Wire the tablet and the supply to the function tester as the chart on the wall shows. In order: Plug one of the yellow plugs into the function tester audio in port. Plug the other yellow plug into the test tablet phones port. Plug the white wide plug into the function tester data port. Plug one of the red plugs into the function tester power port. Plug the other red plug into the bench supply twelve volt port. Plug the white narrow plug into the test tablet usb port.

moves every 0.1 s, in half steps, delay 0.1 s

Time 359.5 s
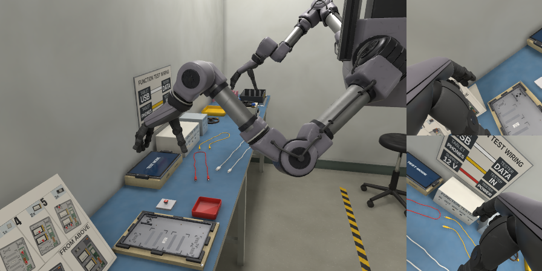C521 R550573613500600500404500528096t515488623i526605624m505606625r484606622l460602603e643485626 L470576434500600500596500472096t515512623i526395624m505394625r484394622l460398603e555580419

hold
R500494500 L500494500
R500480500e500482500 L500480500e500482500
R500466500e498466501 L500466500e502466499
R500464500e498460501 L498462501e502460499
R500472500e498470501 L500472500e502468499
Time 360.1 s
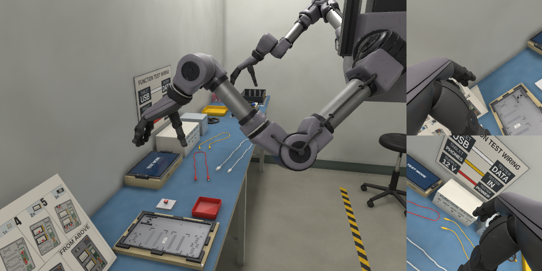C521 R549568613500600500404500528096t515488623i526605624m505606625r484606622l460602603e643480626 L470571434500600500596500472096t515512623i526395624m505394625r484394622l460398603e555576419

R500486500 L500486500
hold
hold
hold
hold
hold
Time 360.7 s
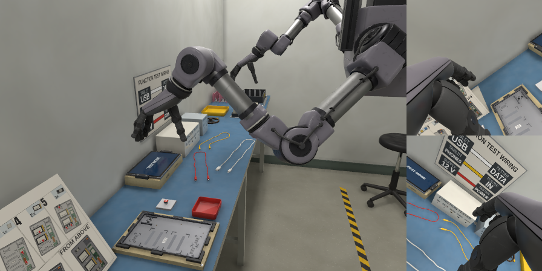C521 R550565613500600500404500528096t515488623i526605624m505606625r484606622l460602603e643477626 L470568434500600500596500472096t515512623i526395624m505394625r484394622l460398603e555571419

Rm500495500r500499500
Rm500471496r502482501l501495503
Rm500447477r504452489l507468506
Ri500499500m500449460r505439461l512441488
Rm500471457r503459450l510447461
Rm500491473r500485460l505473453
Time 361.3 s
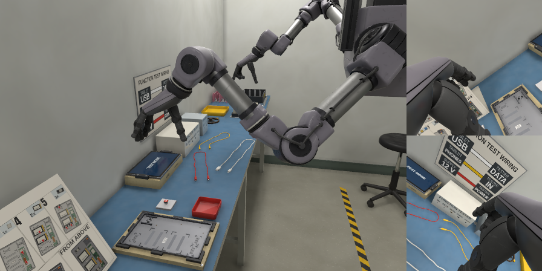C521 R550565613500600500404500528073t515488623i526604625m505548593r489545595l471551600e643477626 L470568434500600500596500472096t515512623i526395624m505394625r484394622l460398603e555571419

Ri500501500m500499490r500498485
Rm500500497r500500494l500500492
Rt500501500i499494501r500500497l500500497 L504502503502500499500
Rt500504501i499490501 L528514515510494493500
Rt500507501i499489500r500500499 L556530529520490487500
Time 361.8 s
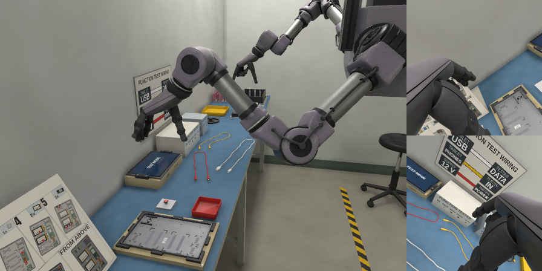C521 R549565613500600500404500528068t515489623i525600626m505544575r489540567l473537561e643477626 L471568435501600501596500472096t515512623i526395624m505394625r484394622l460398603e555572419

Rt500510501i499491499 L570538538527488483500
Rt500511501i499491495 L573538540528486481500
R500498500t500510497i499490491 L571536539528486481500
Rt500511491i499490487 L571536539528488481500
Rt500510487i499491489 L572538539528488481500
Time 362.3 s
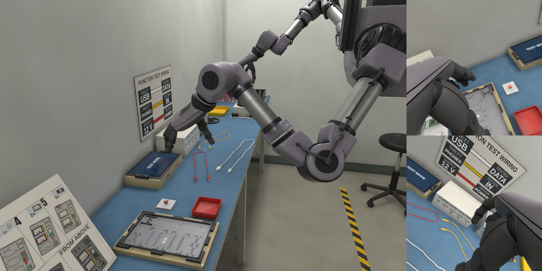C521 R550565613500600500404500528043t515505623i524582618m505544575r489540566l473537560e643477626 L491578446515595526598490483096t515512623i526395624m505394625r484394622l460398603e568579409

Rt500510487i499491494 L572538539529486482500
Rt500509492i499491498 L571538539529486482500
Rt500510497i499490500 L572538541528488481500
Rt500510499i499495500 L572538541528488481500
Rt500505500i500496500 L573540540529486482500
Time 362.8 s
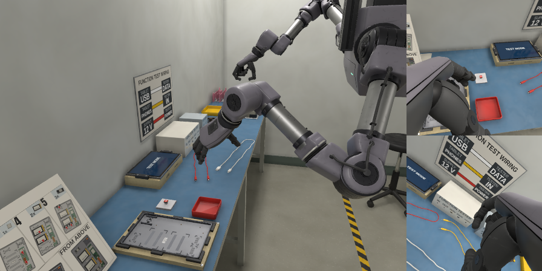C521 R550565613500600500404500528019t515521609i523567610m505544575r489540566l473537560e643477626 L511588458525582552597476491096t515512623i526395624m505394625r484394622l460398603e586583397

L575540539529486482500
R500500500 L576540541528486481500
Rt500501500 L573540540528486481500
Rt500502500 L572540541527488483500
Rt500503500 L573540540527488483500
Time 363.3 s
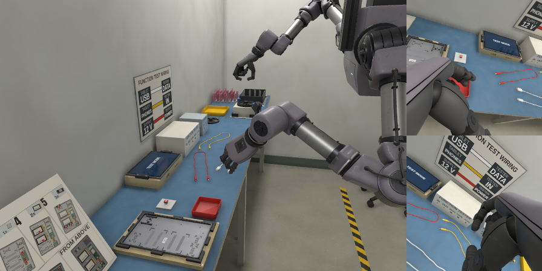C521 R550565613500600500404500528013t515526609i522564610m505544575r489540566l473537560e643476626 L531598470529560574592462495096t515512623i526395624m505394625r484394622l460398603e607586392

Rt500500499i500498499 L574542542528486481500
Rt501505498i500494498m500500498r500501498l500501498 L574542542526486481500
Rt500502500i500500501m500499500r500501500l500501500 L573540540526488481500
Rt500504499i500498499m500500499r500500499l500500499 L570538538526488484500
Rt499499501i500503501m500500501r500499501l500500501 L557532531520490487500
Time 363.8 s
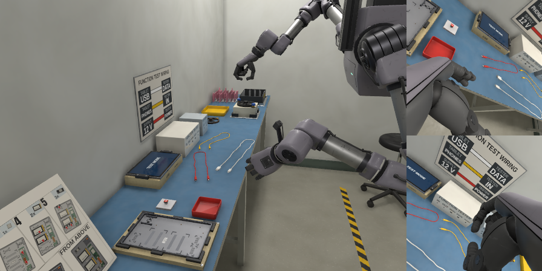C521 R550565613500600500404500528008t516530608i522562609m505543574r489541565l473538559e643476626 L552608482527534590585448494096t515512623i526395624m505394625r484394622l460398603e634593405

L542524523515494490500
Rr500500501l500500501 L525514514510496493500
L512506505
hold
L498500501500500500500
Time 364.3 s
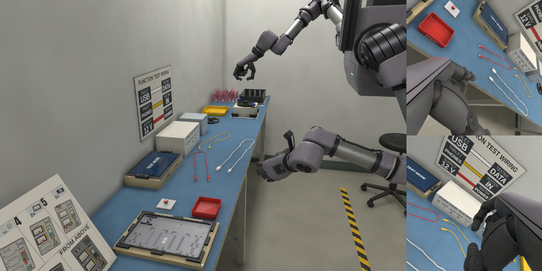C521 R550565613500600500404500528010t515529608i522564610m505544574r489540566l473538560e643476626 L560613487524523594582443493096t515512623i526395624m505394625r484394622l460398603e649593416

hold
L500500500
R499498507
R499494523503502501500
R498492548506504503500
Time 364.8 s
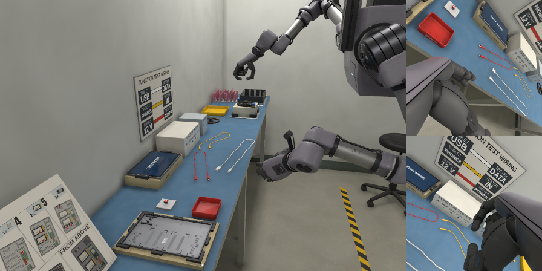C521 R549565614500600500404500529010t515529609i522564610m505544574r489540566l473538560e643477626 L560613487524523594582443493096t515512623i526395624m505394625r484394622l460398603e649593416

R499490575506506503500
R505492599506510503500
R514496620508512502500
R528506630507512501500
R543520633504510498500
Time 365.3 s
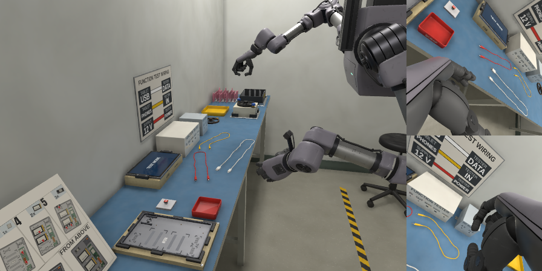C521 R551563640497600506407495536010t515529609i522564610m505544574r489540566l473538560e653487631 L560613487524523594582443493096t515512623i526395624m505394625r484394622l460398603e649593416

R557540628499510494500
R566562617494508492500
R572582598489502492500
R572598573485498492500
R565612545481492494500
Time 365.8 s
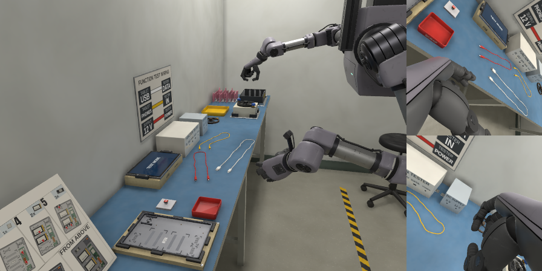C521 R568579670503600499409503541010t515529609i522564610m505544574r489540566l473538560e666516634 L560613487524523594582443493096t515512623i526395624m505394625r484394622l460398603e649593416

R554616521478488498500
R545616499478486501500
R530608480477484503500
R519596472480484506500
R508578468483486507500
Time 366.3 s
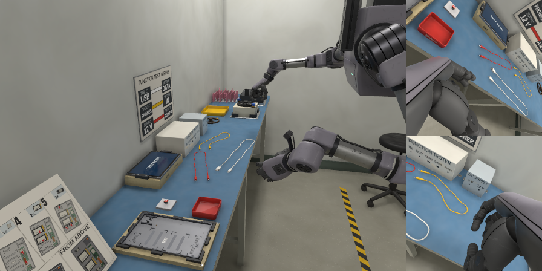C521 R580609671504598478404510528010t515529609i522564610m505544574r489540566l473538560e667543630 L560613487524523594582443493096t515512623i526395624m505394625r484394622l460398603e649593416

R506558472488488507500
R501536481493492504500
R500516491496498502500
hold
hold
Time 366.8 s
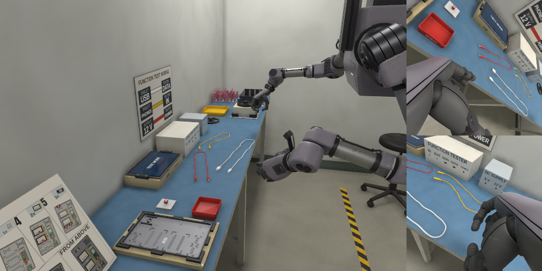C521 R581621665502595470402508520010t515529609i522564610m505544574r489540566l473538560e665554626 L559613487524523594582443493096t515512623i526395624m505394625r484394622l460398603e649593416

R500500500
hold
R500500500 B502501500
B508505500
B516511500
B525518500
B534524500
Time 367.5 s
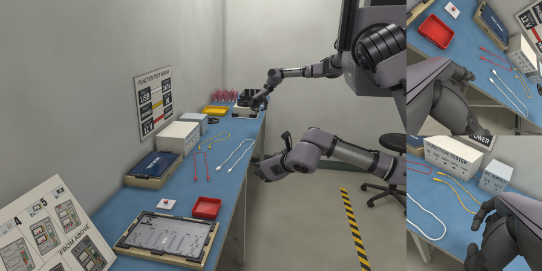C521 R578621664502596471402508520010t515529609i522564610m505544574r489540566l473538560e661554625 L556613486524523594582443493096t515512623i526395624m505394625r484394622l460398603e645593415

B542529500
B546532501
B551535501
B554537500
B554537500
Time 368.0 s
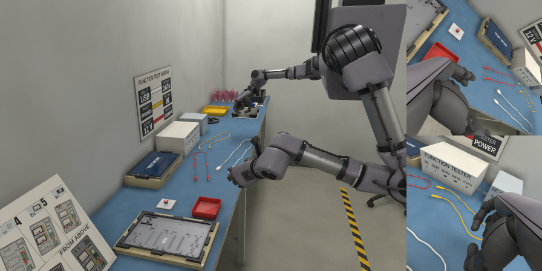C521 R551621655502596471402508520010t515529609i522564610m505544574r489540566l473538560e635554616 L530613477523523594582443493096t515512623i526395624m505394625r484394622l460398603e618593406

B553537501
B551536501
B547532500
B542528500
B535524500
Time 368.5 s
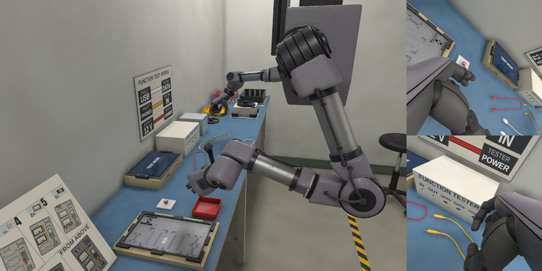C521 R517621644502596470402508520010t515529609i522564610m505544574r489540566l473538560e601554605 L496612465523523594582443494096t515512623i526395624m505394625r484394622l460398603e585593395

B528520500
B519513500
B510506500
hold
hold
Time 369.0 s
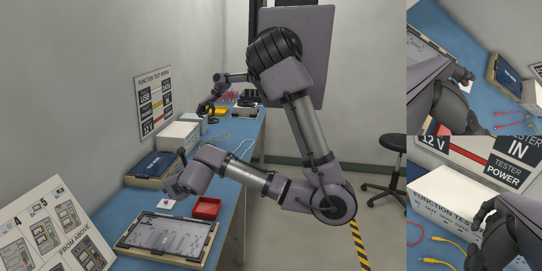C521 R501621639502596471402508520010t515529609i522564610m505544574r489540566l473538560e586554600 L480612460523523594582443493096t515512623i526395624m505394625r484394622l460398603e570593390

hold
hold
hold
R503534480
R507568462500502500500
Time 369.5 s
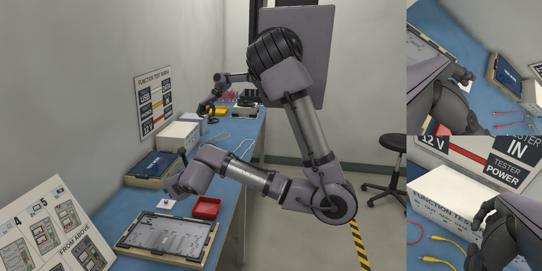C521 R502621639502596471402508520010t515529609i522564610m505544574r489540566l473538560e586554600 L481613461523523594582443493096t515512623i526395624m505394625r484394622l460398603e570593390

R510580454
R508574460
R505560468
R505546475
R503530485
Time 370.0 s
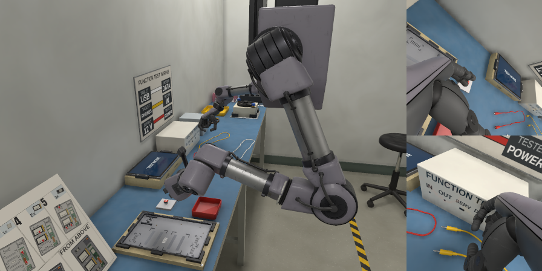C521 R503639629501595470402508521010t515529609i522564610m505544574r489540566l473538560e588566593 L481613461523523594582443493096t515512623i526395624m505394625r484394622l460398603e570593390

R502520490500502500500
hold
hold
hold
hold
hold
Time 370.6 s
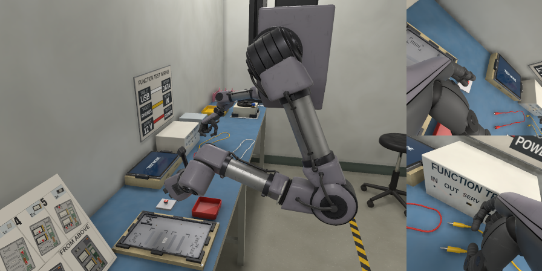C521 R504644627501595470403508521010t515529609i522564610m505544574r489540566l473538560e588569591 L481613461523523594582443493096t515512623i526395624m505394625r484394622l460398603e570593390

R500530491
R501556484
R499562480
R500552487
R499538494502498499500
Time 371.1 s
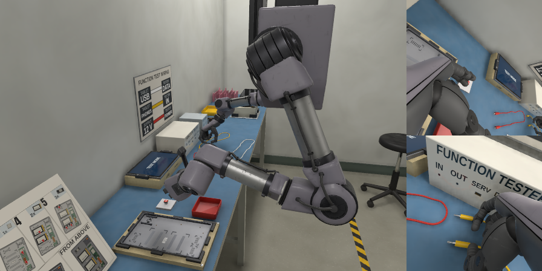C521 R504654623501595470403508521010t515529609i522564610m505544574r489540566l473538560e585575586 L481613460523523594582443494096t515512623i526395624m505394625r484394622l460398603e570593390

R499526498
R500522500
R500518500
R503512501
hold
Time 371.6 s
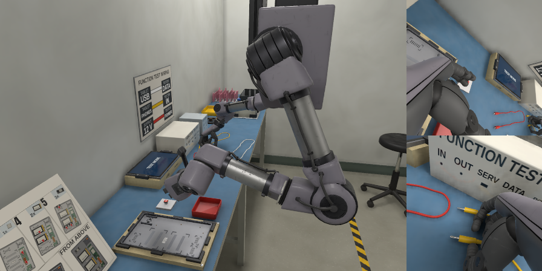C521 R503660623501596471402508520010t516528608i522563608m505544574r489540566l473538560e580579583 L481613461523523594582443493096t515512623i526395624m505394625r484394622l460398603e570593390

Rt500501501i500502502
hold
Rt500502501
R504508498i500503503
R505504497t500503501i500501502
R505504497t500505500i500497501
Rt500505500i500496501
Ri500495500
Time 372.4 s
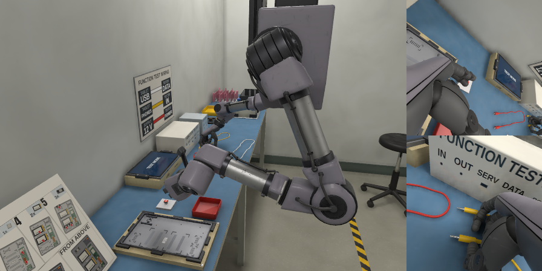C521 R503659623501596471402507520007t516531608i522562609m505544574r489540566l473538560e581579583 L480613461523523594582443493096t515512623i526395624m505394625r484394622l460398603e570593390

Rt500503500i500495500
Ri500495500
Rt500502500i500495500
Rt500503500i500495500
Rt499500500i500495500
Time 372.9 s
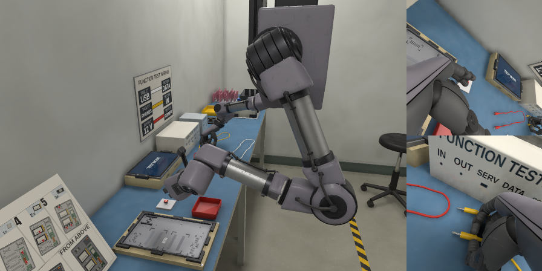C521 R503659623501596471402508520000t516535608i522556609m505544574r489540566l473538560e581579583 L481613461523523594582443493096t515512623i526395624m505394625r484394622l460398603e570593390

Rt500500499i500499499r500500499
Rt500503498i500497498m500500498r500500498l500500498
Rt501506497i500496497m500500497r500500497
Rm500500497r500500497l500500497
Rt501506498i500495497m500500497r500500497
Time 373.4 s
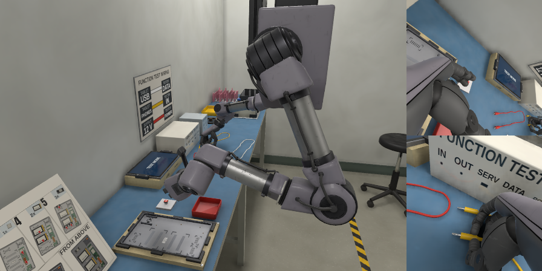C521 R503660623501596471402508520000t516536607i522555608m505544572r489540564l473538558e581579583 L481613461523523594582443493096t515512623i526395624m505394625r484394622l460398603e570593390

Ri500495498m500500497r500500497l500500498
Rm500500497r500500497l500500498
Rm500500497r500500497l500500498
R504502498i500494497m500500497r500501497l500500498
R504496498t501506498i500493497m500500497l500501498
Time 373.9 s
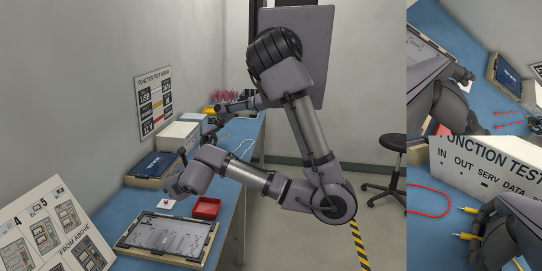C521 R504660623501596471402508520000t516536607i522554608m505544567r489540559l473538554e581579583 L481613461523523594582443493096t515512623i526395624m505394625r484394622l460398603e570593390

R504488498t501507498m500500497r500501498l500501498
R501476502t501506498m500500497r500501498l500501498
R499466503t501503498i500496498m500501498r500501499
R499450498t501502499i500497499m500501500r500501500l500501499
R500442491500502500500l500501500
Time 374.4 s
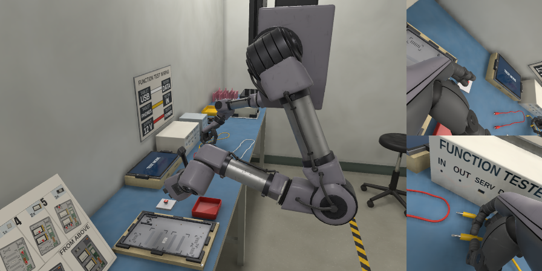C521 R504654623502596471402508521000t515536608i521554609m505544563r488542556l473539552e584576585 L481613461523523594582443493096t515512623i526395624m505394625r484394622l460398603e570593390

R501456488500514500500t501504498i500497498m500500501r500500501
R500478487498526501500i500496497
R498490483498534501500t502505498i500495497
R498494483500536500500t502506498m500500499r500501499
R499496480500536500500t502507497i500494497l500500499
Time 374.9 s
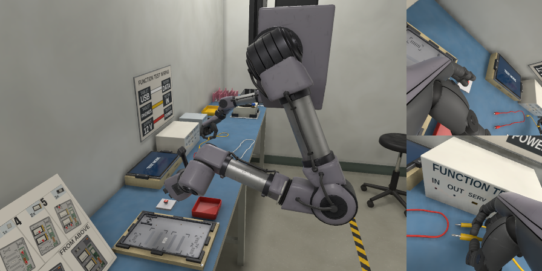C521 R504645620496596471409508540000t515536608i521554609m505545564r488542557l472540552e595570587 L481613461523523594582443493096t515512623i526395624m505394625r484394622l460398603e570593390

R499498480500536500500t501508497i499493496
R498500479501536502500
R498500479499536503500i500492496
R499500478498538501500
R498500479500538500500
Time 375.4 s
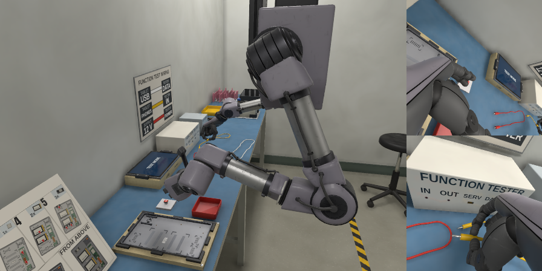C521 R503645614486595474427508568000t515537608i521554609m505545563r488543556l472540551e601574580 L481613461523523594582443493096t515512623i526395624m505394625r484394622l460398603e570593390

R498500479500536500500
R498500479500536500500
R499500480500536500500t503508496
R498500479500536500500
R498500479502536499500
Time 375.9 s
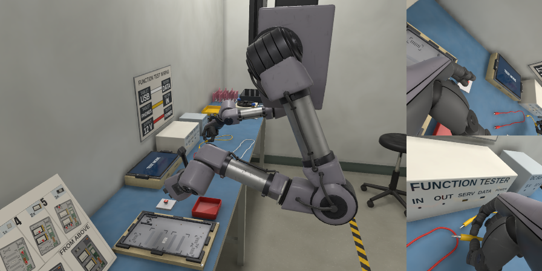C521 R502644609478595480455508589000t515537608i521554610m505545563r488543556l472540551e601583569 L481613461523523594582443493096t515512623i526395624m505394625r484394622l460398603e570593390

R497498477502536499500
R497498477500534500500
R498500479500536500500
R498500479500536500500t503507497i500493496
R497500477500534500500t503508496
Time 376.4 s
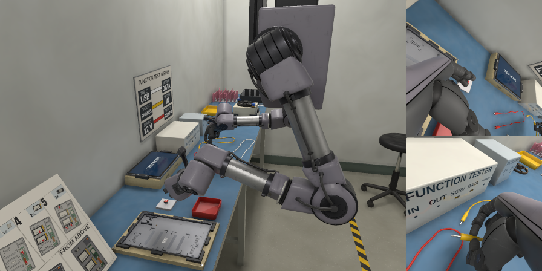C521 R502644603472595489488508599000t515537608i521554610m505545563r488543556l472540551e596593555 L481613461523523594582443494096t515512623i526395624m505394625r484394622l460398603e570593390

R495500478500536500500t502507497
R498500479500538500500t502506497i499494496
R498500479499536498500t502507497i499493496
R498500479499534498500t502506497i499494496
R496500480502534499500t503507497i500493496
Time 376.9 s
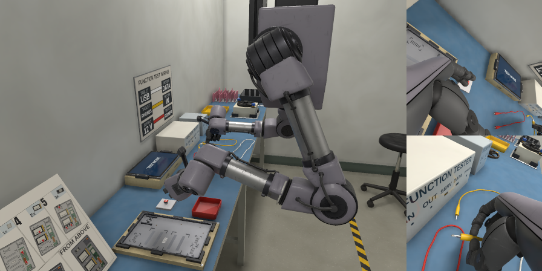C521 R501644598470595498522508597000t515536608i521554610m505545563r488543556l472540551e586600541 L481613461523523594582443494096t515512623i526395624m505394625r484394622l460398603e570593390

R496500480502532499500t503506497i500494496
R496500484500526500500t502505498
R498498488500522500500t502503499i500496498
R499500489499518498500m500500501r500499501l500500501
R497502490499516498500t502504498
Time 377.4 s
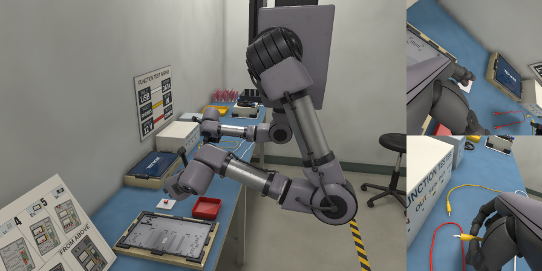C521 R500643593471595507546508588000t516536609i521554610m505545563r488543556l472540551e577602532 L481613461523523594582443493096t515512623i526395624m505394625r484394622l460398603e570593390

R497500495500510500500m500500502r500499501l500500501
R501500497500506500500
R502500499
hold
hold
R475512509499502498500
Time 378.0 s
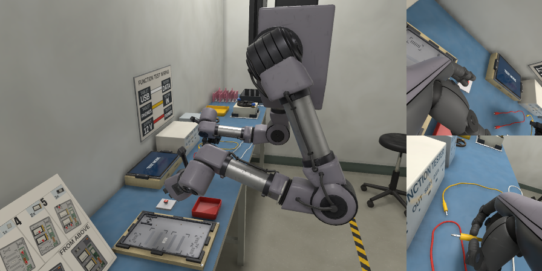C521 R500643592472596509552508585000t516536608i521554610m505545565r488542557l472540552e574603530 L481613461523523594582443493096t515512623i526395624m505394625r484394622l460398603e570593390

R449526516499506494500
R440526518499506494500r500500501l500500501
R448522516499506494500t502505498i500495497m500500499r500501500
R467514511t502506497i500494496r500501499l500500499
R480504506t502507497m500500498
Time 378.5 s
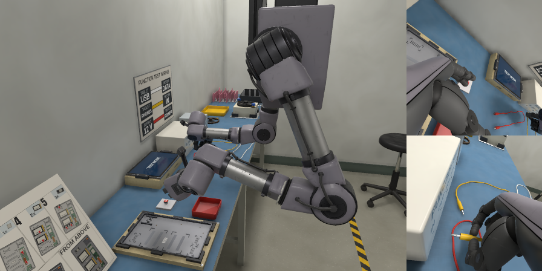C521 R489649596477597509556506583000t516536608i521554610m505545565r488542558l472540553e559602533 L481613461523523594582443494096t515512623i526395624m505394625r484394622l460398603e570593390

Rt501506497r500500499
Rt501504499i500496498
R500500500m500500501l500500501
Rr500500501
Rt502504498
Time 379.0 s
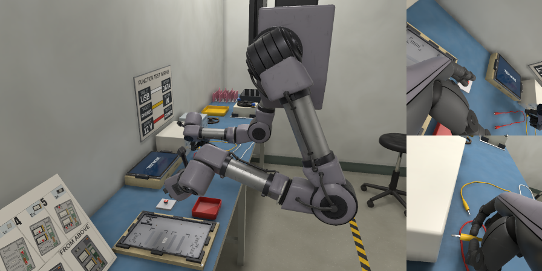C521 R486650597477597509556506582000t516536609i521554610m505545563r488543556l472540551e556602534 L481613461523523594582443493096t515512623i526395624m505394625r484394622l460398603e570593390

R494500501
R490500503
R488498504
R490498503
R492500502
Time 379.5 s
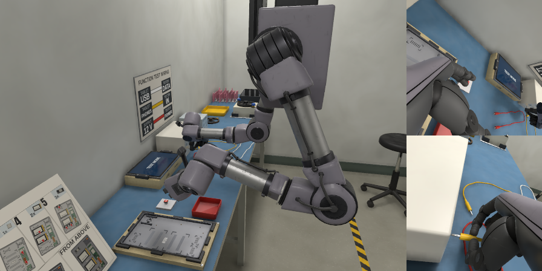C521 R485650597477597509556506582000t516536609i521554610m505545564r488543557l472540552e554601534 L481613461523523594582443493096t515512623i526395624m505394625r484394622l460398603e570593390

R494500501
R494500501
R494498501
hold
R496498502
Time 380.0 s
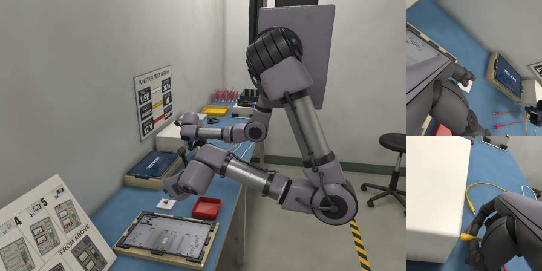C521 R483649597477597509556506582000t516536609i521554610m505545564r488543557l472540552e552601535 L481613461523523594582443493096t515512623i526395624m505394625r484394622l460398603e570593390

Rt501505498r500499500
Rt501506497i499495496
R496500500500502500500t502508496i499492495
R491498500500508500500t503514493i499487491
R485496501500514500500t505520489i499482487
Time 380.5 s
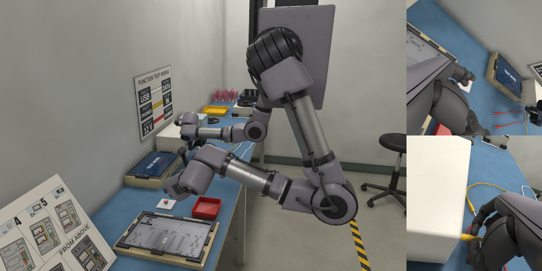C521 R483649598477597509557506582000t515536608i521554609m505545564r488542557l472540552e552601535 L481613461523523594582443493096t515512623i526395624m505394625r484394622l460398603e570593390

Ri499482486m500500499r500501499l500500499
hold
hold
R488498504i499481486
R482498505
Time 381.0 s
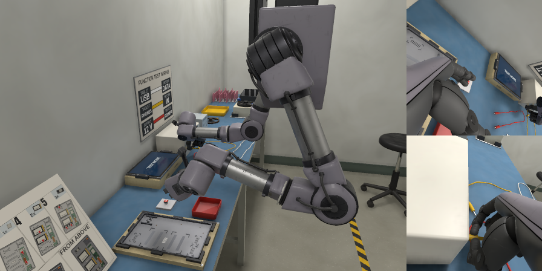C521 R481649598478597510562506578000t514538608i521554609m505545563r488543556l472540551e549600535 L481613461523523594582443493096t515512623i526395624m505394625r484394622l460398603e570593390

R482498505
R486496503501500502500
hold
hold
R484496504
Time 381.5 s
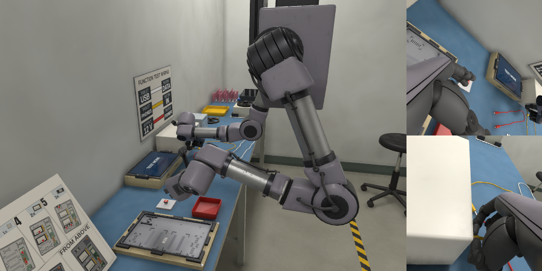C521 R481649598478597510562506578000t513538608i521554609m505545563r488543556l472540551e547599535 L481613461523523594582443493096t515512623i526395624m505394625r484394622l460398603e570593390

R480494504
R480494504
hold
hold
hold
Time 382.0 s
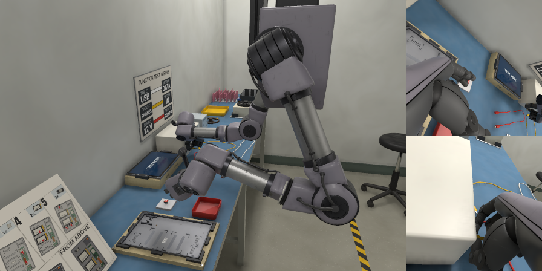C521 R480649598478597510562506578000t512539607i521554610m505545563r488543556l472540551e546599535 L481613461523523594582443493096t515512623i526395624m505394625r484394622l460398603e570593390

hold
R488496502
R483496502
hold
hold
